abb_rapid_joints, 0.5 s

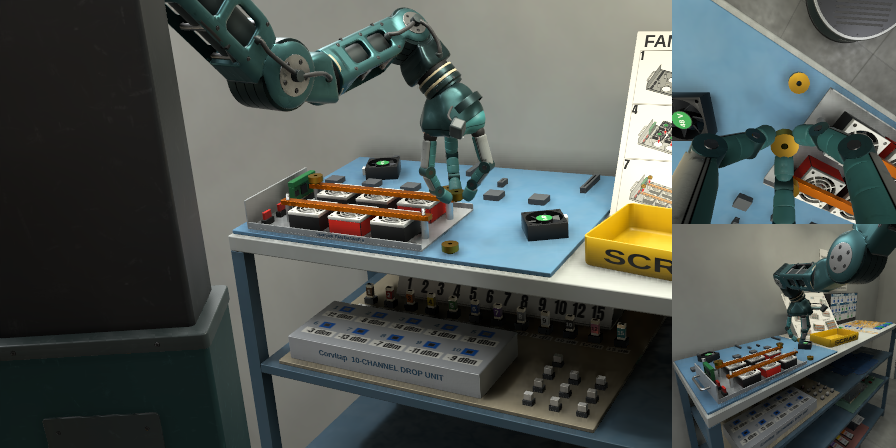R joints 39 34 63 -39 -88 -104, 424 -365 969, -1 0 -100, 45 89 0, 19, tips 0 -18 152, 16 9 153, -16 9 152. Torso joints 834. Base. Camera -955 -338 1444, 93 11 -35, 8 -99 -11
MoveAbsJ [38.7,33.7,62.9,-39.1,-87.7,-103.6], vmax, fine, tool0;
g_MoveTo 19.1;
Set_thumb [0.0,-17.6,152.5];
Set_index [15.7,9.0,152.6];
Set_middle [-15.5,9.0,151.9];
Set_torso [833.7];
Set_base [0.0,0.0,0.0];

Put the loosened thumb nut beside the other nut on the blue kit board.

MoveAbsJ [39.4,41.3,36.4,-41.0,-79.4,-83.9], vmax, fine, tool0;
g_MoveTo 4.6;
Set_thumb [0.0,-3.7,146.1];
Set_index [-0.3,-3.0,142.7];
Set_middle [-0.9,-0.2,143.9];
